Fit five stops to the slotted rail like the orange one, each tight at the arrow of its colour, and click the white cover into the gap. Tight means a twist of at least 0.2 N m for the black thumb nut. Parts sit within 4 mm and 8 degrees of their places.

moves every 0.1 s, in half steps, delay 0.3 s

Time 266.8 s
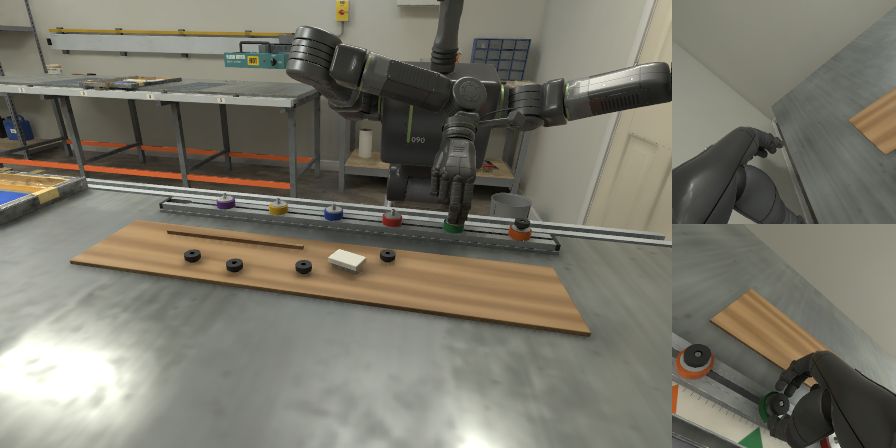C525 R559573421499600500496500400030t515524624i524570625m506569625r490541566l478539559e480509459 L640501396500600500520500598096t515512623i521394624m504394625r487393622l472396602e682509459

hold
R500498502
hold
Rt500505500i500495500m500495500
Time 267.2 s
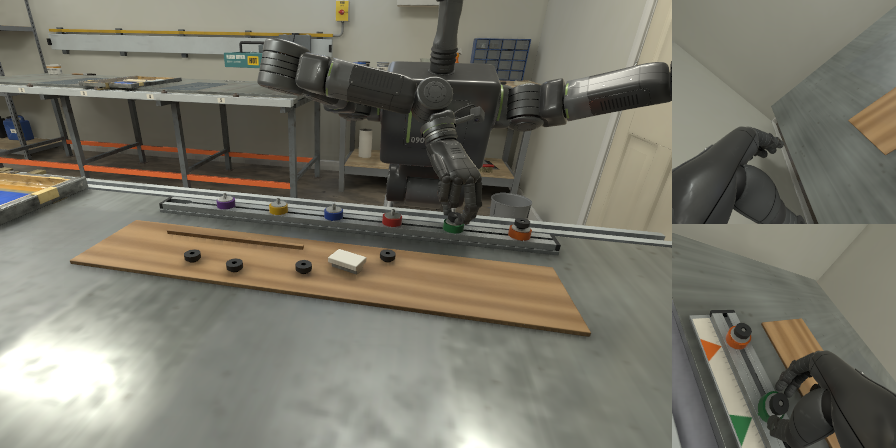C525 R558573421500600500537500407030t515524624i524570625m506569625r490540566l478539559e473512462 L640501396500600500520500598096t515512623i521394624m504394625r487393622l472396602e682509459

R498498502500506500500
R498498504500510500500t500505500i500495500m500495500
R500498504500510500500t500502500i500495500m500495500
R498498502500512500500t500499500i500495500m500499500
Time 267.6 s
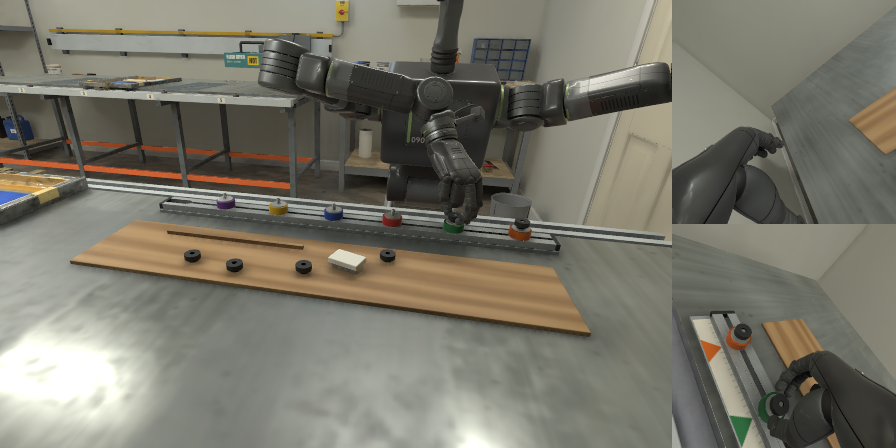C525 R558573421500600500536500407026t515526624i524567626m506567625r490540566l478539559e473512462 L640501396499600500520500598096t515512623i521394624m504394625r487393622l472396602e682509459

R498498502500516500500t500501500i500499500
R498498502500528500500t501512497i499496498m500494497r500500499
R498498502500546500500t502522493i498491496m500489495r500500497l501500497
R498498502500560500500e557478482
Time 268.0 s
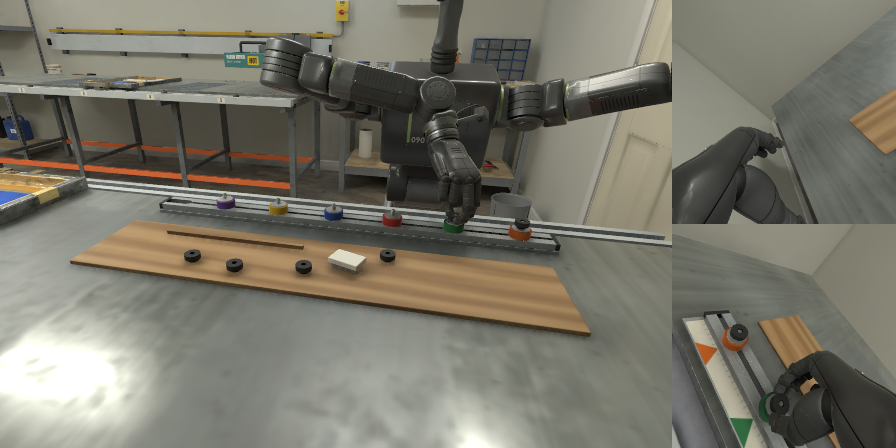C525 R558573421500600500528500404021t515527625i524563626m506565626r490540566l478539559e475511461 L640502396499600500520500598096t515512623i521394624m504394625r487393622l472396602e682509459

R498498500500566500500t504520493i498490497m499489496r500500497
R496498500500566500500t507522492i498489496m499487495r500500497l501501498
R496498500500566500500t510525491i498488496m499486494l501501498
R498496502500566500500t511527490i498487495r500500497l500501498
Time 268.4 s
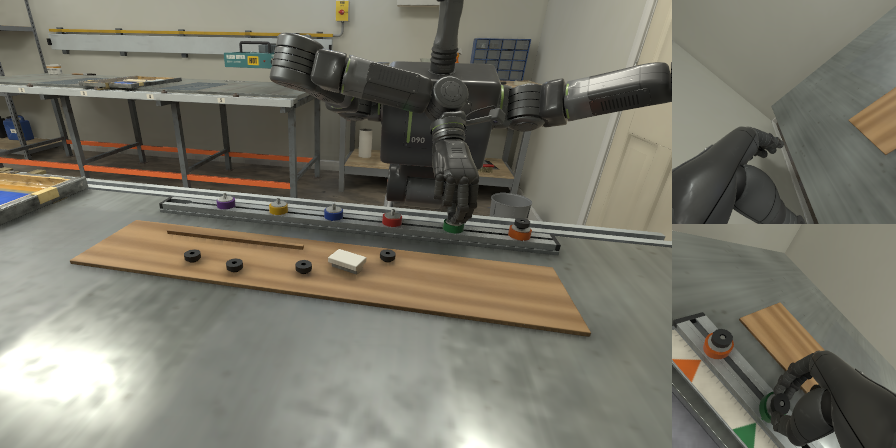C525 R559573421500600500495500400017t511531624i524562625m507565625r490540563l479539557e484508458 L640502396499600500520500598096t515512623i521394624m504394625r487393622l472396602e682510459

R498496502500566502500i497488496r500501497l500500498
R498498502500556502500t514527490l500500498
R498498502500540500500
R498496502500530500500t516527490m499486494r500501498l500501498
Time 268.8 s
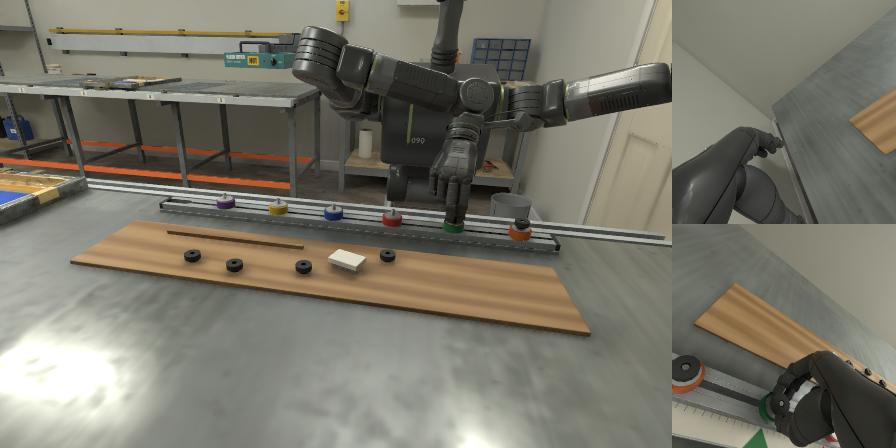C525 R558573421501600500451500413016t508531623i525561625m507563625r490540560l479540554e495507455 L640501396500600500520500598096t515512623i521394624m504394625r487393622l472396602e682509459

R498496502500524500500
R498498502500522500500t518527490r500501498
R498498502500522500500e524496498
R498498502500524500500t519528489i498488496r500501499l500501499
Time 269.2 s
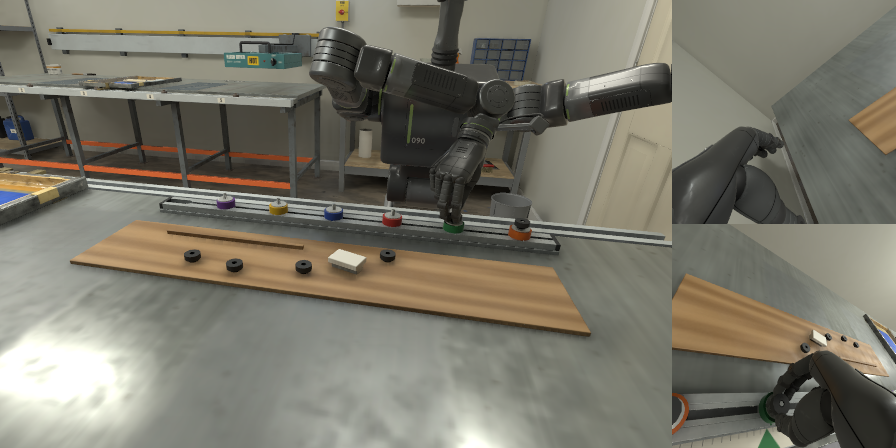C525 R558573421500600500429500429016t507531623i524561625m507564625r490541557l479541552e501508453 L640501396500600500520500598096t515512623i521394624m504394625r487393622l472396602e682509459

R498498502500524500500e518510495
R498496502500524500500e515522491
R498498502500524500500t519528489i497487495
R500498500500524500500
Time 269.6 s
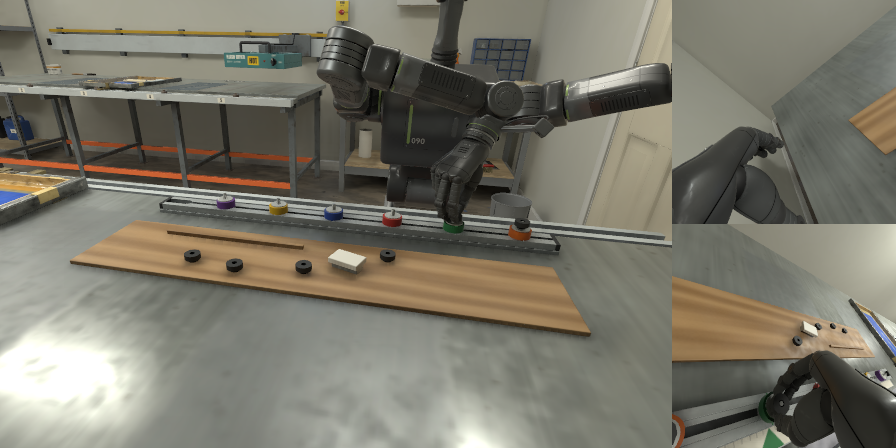C525 R558573421500600500420500441016t508531623i524561625m507563625r490542556l478542551e504508453 L640501396499600500520500598096t515512623i521394624m504394625r487393622l472396602e682509459

R500498498500524500500t520528488i496485494m499489495
R500498498500532498500
R500498498498548498500
R498498500500552500500
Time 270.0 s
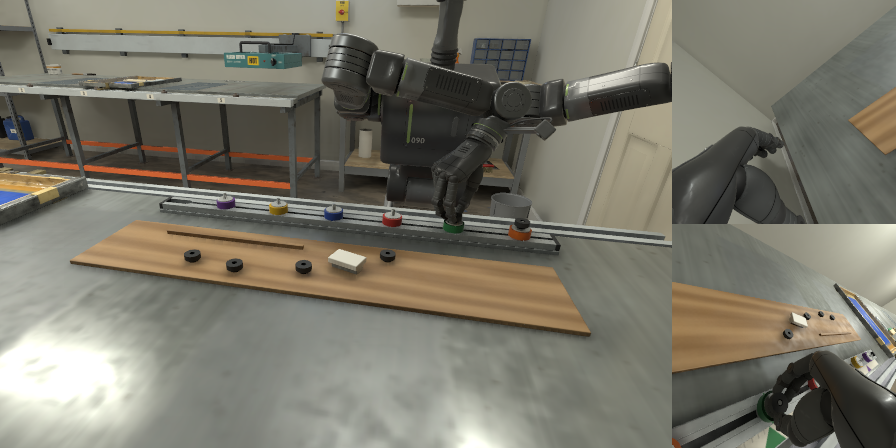C525 R558573421500600500411500454015t509531623i525562625m506561624r490543556l478542550e507510452 L640501396500600500520500598096t515512623i521394624m504394625r487393622l472396602e682509459

R496498502500542500500t508527489i496486495
R501496508500528500500t490511495i498493497
R505496510500522498500t489506499i498491497m500489496
R507496508500520498500t490507498m500489496e514498501
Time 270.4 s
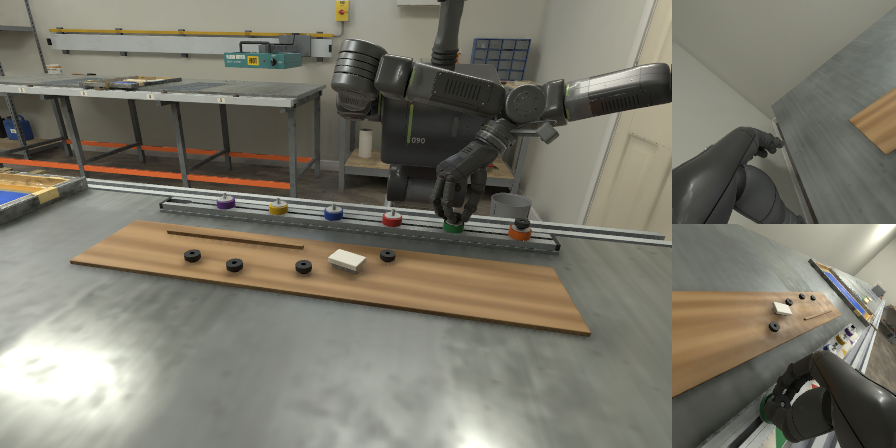C525 R558574420500600500402500482000t530549617i524556623m505561624r490543556l478542550e511513451 L640502396500600500520500598096t515512623i521394624m504394625r487393622l472396602e682509459

R507496510502520498500i499490497e518496501
R507498510502516500500t491509496i498488496m500487494e518498501
Re512498501
Rm499486494
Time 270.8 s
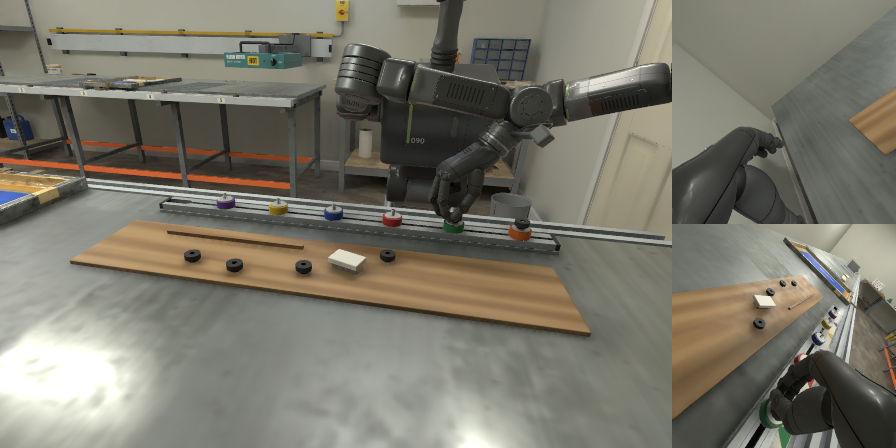C525 R557573420500600499400500499000t528550618i523557624m506559625r490543556l478542550e513512451 L640501396500600500520500598096t515512623i521394624m504394625r487393622l472396602e682509459

Rt491509496
Ri499489496
R500498504500500500500m500486494
hold
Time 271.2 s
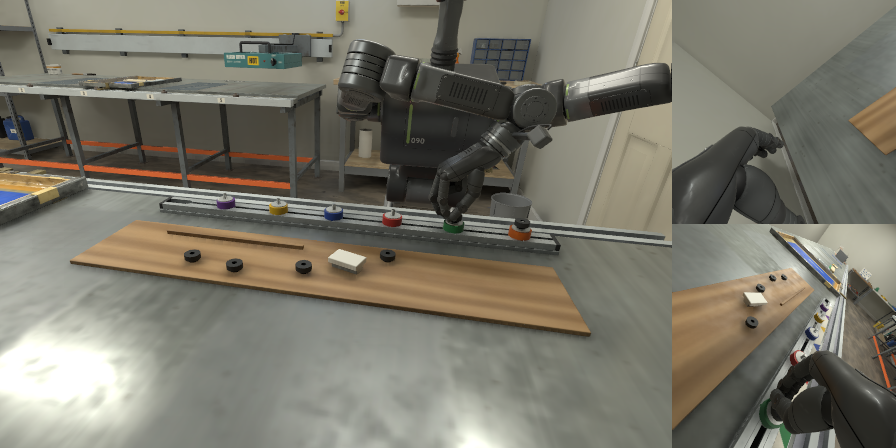C525 R557573419499600499400499506000t527551618i522555624m506559625r490543556l478542550e514512451 L640501396500600500520500598096t515512623i521394624m504394625r487393622l472396602e682510459

R500498504t492510495i498488495
Rm499487493
R498498502500500500500t492511495
hold
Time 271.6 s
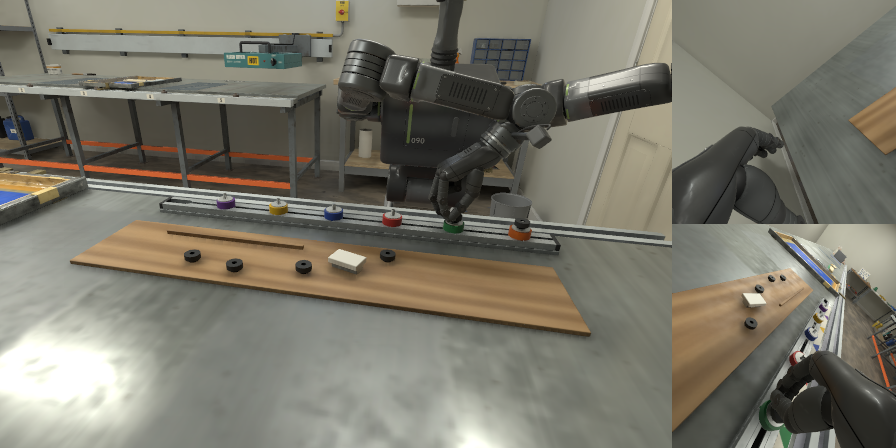C525 R556573419499600499400499506000t526551618i523555625m506557625r490543556l478542550e514512451 L640501396499600500520500598096t515512623i521394624m504394625r487393622l472396602e682510459

Rt493510495i498487495m500488494
hold
Rt495509495i498487495
Rt494504497i498490497m500492496r499500501l500499501
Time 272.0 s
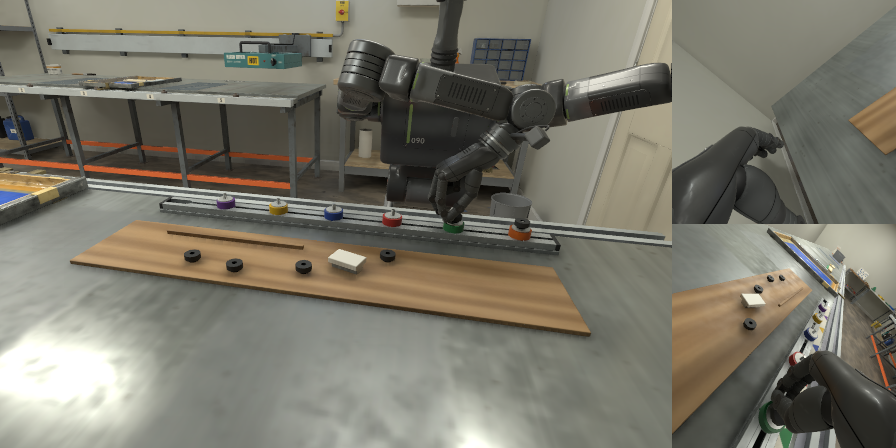C525 R556573419498600499400498507000t525551618i523557626m506554624r490543556l478542550e514512451 L640501396500600500520500598096t515512623i521394624m504394625r487393622l472396602e682510459

Rt491488502i499502500m500503499r500498503l500499503
Rt490472504i500514501m500515501r500498506l500499505
Rt490468505i501518501m500518501l501498505
Rt489467506i501514501m500515502l501499503
Rt487470505m500506501r500500502l500500502
Rt486472504i500500499m500501500r500500502l500500502
Rt494491501r500500502
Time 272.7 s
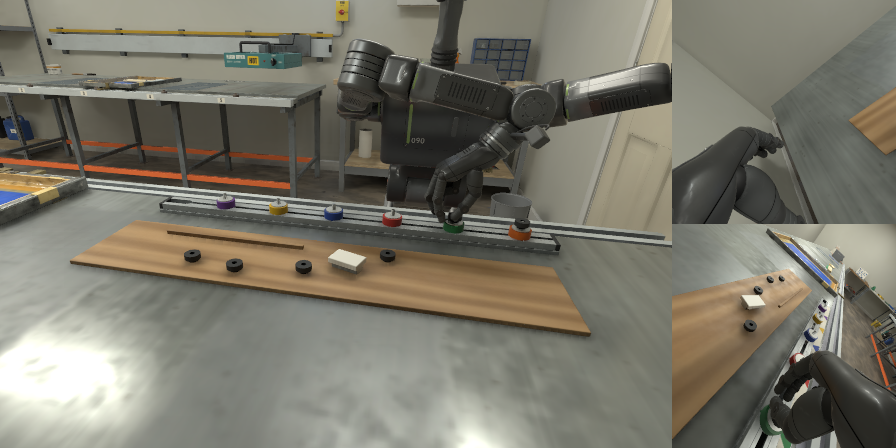C525 R555573418498600499400498508019t524536619i523572627m506569625r490540562l478540556e514512451 L640502396500600500520500598096t515512623i521394624m504394625r487393622l472396602e682509459

Rt502506500r500500502
Rt504511500r500500502l501500501
Rt504510500r500500502
Rl500500501
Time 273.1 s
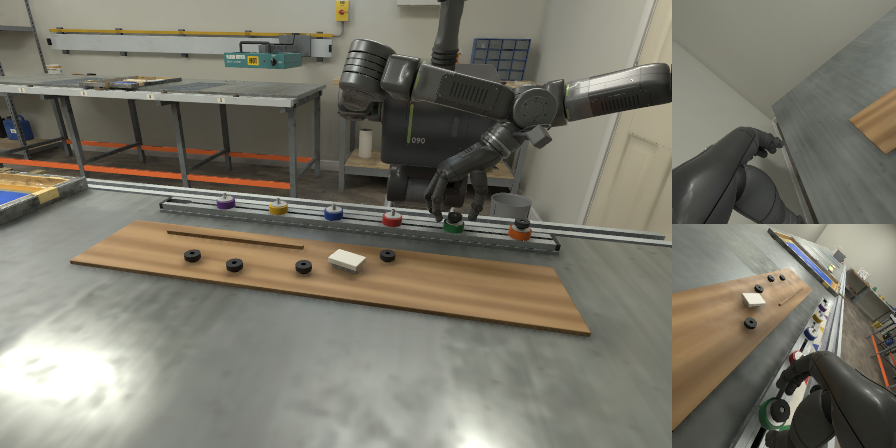C525 R557573419498600499400498507049t511509624i524573626m506572625r490540564l478540558e514512451 L640501396499600500519500598096t515512623i521394624m504394625r487393622l472396602e682509459

Rt501503500i500499499
hold
Ri500499500
hold
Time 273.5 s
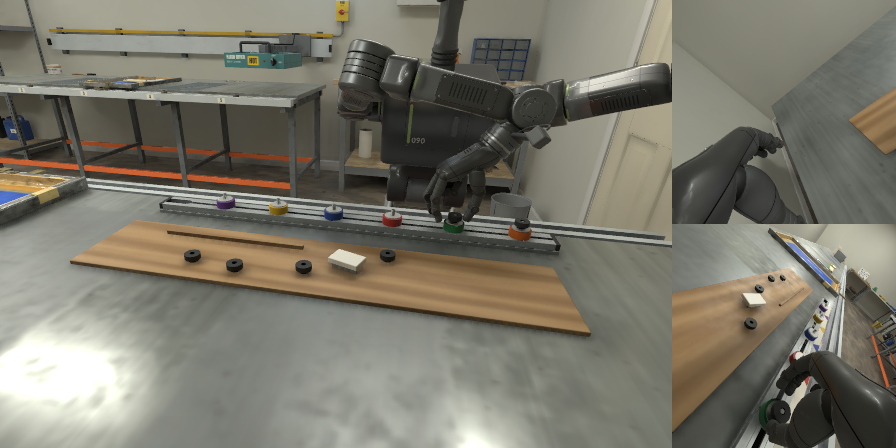C525 R556573419498600499400499506036t515521624i523572625m506572625r490540566l478540559e514512451 L640501396499600500520500598096t515512623i521394624m504394625r487393622l472396602e682509459

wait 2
R509500507502494496500t500503500i500497500m500497500
R515500513502488494500t500504500m500498500
R513500515502488496500t501512498i500493499m500494499r500500498l501500499
R509498509500490498500t500501500i500499500m500499500r500499500l501499501
R507498508500490498500i500501500r500500501
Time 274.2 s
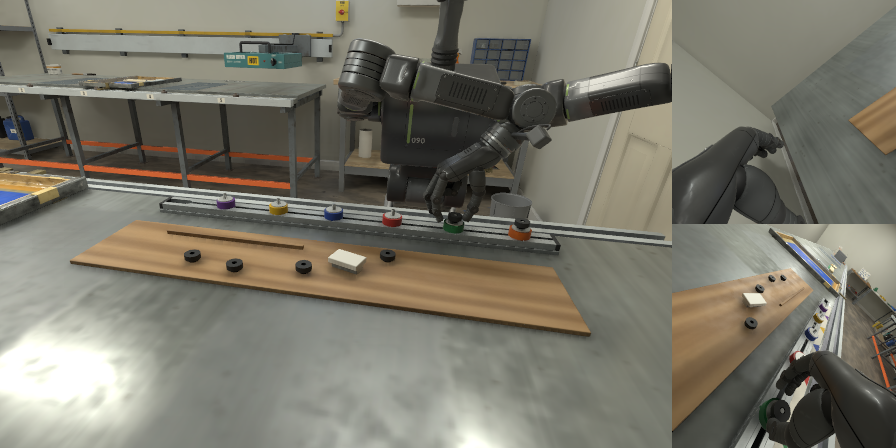C525 R558573420500600500400500504033t515522624i523571626m506571625r490540566l478540559e514512451 L640501396499600500520500598096t515512623i521394624m504394625r487393622l472396602e682509459

R507498508500484498500r500500501l500500501
R502500506500454500500
R500500504500422500500e460494503
R500498502498404500500
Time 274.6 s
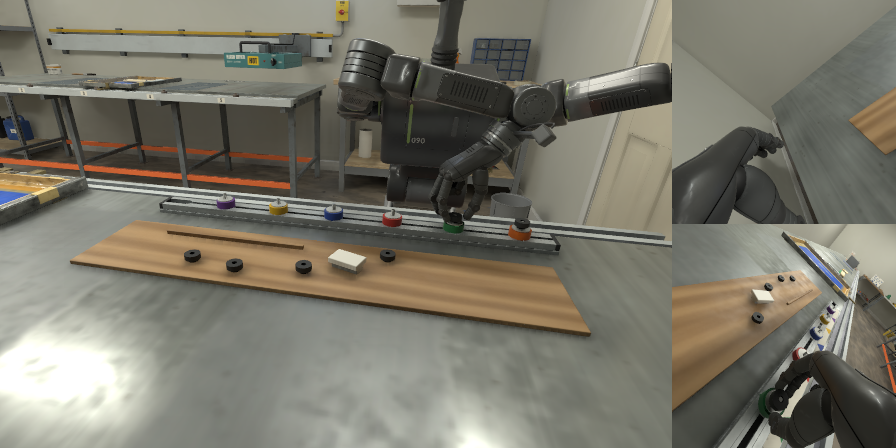C525 R560573422502600500400502496029t515525624i524571626m506569625r490540566l479539560e513511451 L640501396499600500520500598096t515512623i521394624m504394625r487393622l472396602e682509459

R500498502498398498500i500497499
R502498502498398498500i500496499
R502498502498398498500i500496499m501500500e421502514
R502498502498398498500i500496500m501499500
